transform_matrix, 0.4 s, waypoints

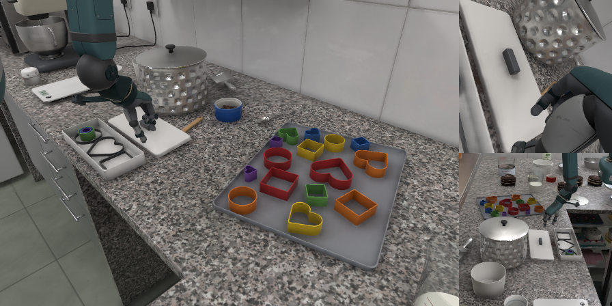R 397 227 73, 11 -9 -99, 72 69 2, 25, tips 15 19 124, 15 75 125, 6 43 74. Base. Camera 190 -519 498, 43 71 -56, 84 -53 -3
matrix: -0.680 0.725 0.113 0.397 0.719 0.689 -0.092 0.227 -0.144 0.019 -0.989 0.073; gripper: 0.025; thumb: 0.015 0.019 0.124; index: 0.015 0.075 0.125; middle: 0.006 0.043 0.074
base: 0.000 0.000 0.000

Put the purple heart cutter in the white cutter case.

matrix: -0.508 0.847 0.156 0.481 0.820 0.531 -0.215 0.100 -0.265 0.019 -0.964 0.073; gripper: 0.026; thumb: 0.015 0.018 0.124
